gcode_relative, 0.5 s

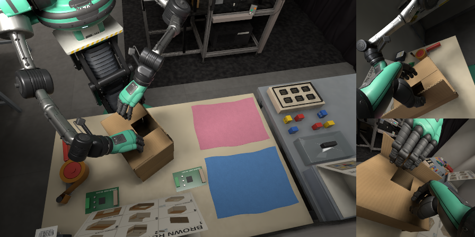R 566 -126 1011, 1 13 -99, 9 99 13, 12, tips 14 31 125, 21 59 125, 4 58 125, -12 59 122, -28 61 109. L 456 -46 1069, -1 1 -100, -2 100 1, 64, tips 15 -5 124, 21 -84 125, 4 -84 125, -12 -86 121, -28 -87 110. Base. Camera 906 -169 1711, -41 31 -86, 60 80 0

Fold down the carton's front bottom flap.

T1 G91 G1 X0.1 Y0.1 Z0.3 A0.0 B0.0 C0.0 S15.2
T1 M100 (thumb) 1.1 5.9 -0.6
T2 G91 G1 X-0.5 Y-16.0 Z-16.9 A0.0 B0.0 C0.0 S51.6
T2 M100 (thumb) -0.1 -4.4 0.6
